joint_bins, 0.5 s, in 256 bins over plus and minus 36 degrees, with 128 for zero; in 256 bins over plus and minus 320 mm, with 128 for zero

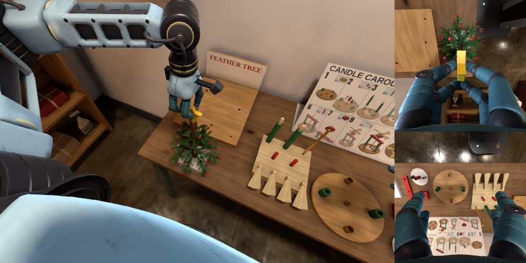R joints 143 79 -126 121 106 -99 -49, 376 -328 356, 0 0 -100, 0 100 0, 112, tips 19 -66 131, 19 66 131, -19 66 131, -19 -66 131. L joints 109 57 -101 122 -79 89 -119, 396 191 302, 0 0 -100, -100 4 0, 5, tips 18 12 129, 19 -9 130, -19 -4 130, -19 5 130. Torso joints 786. Base. Head 25 56. Camera 117 29 674, 50 24 -83, 42 -91 0

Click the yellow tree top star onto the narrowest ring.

127 127 128 127 128 129 128 255 128 128 128 128 128 128 128 128 128 128 128 128 126 128 127 128 126 126 127 0 128 128 128 128 128 128 128 128 128 128 128 128 128 128 128 128 128 128
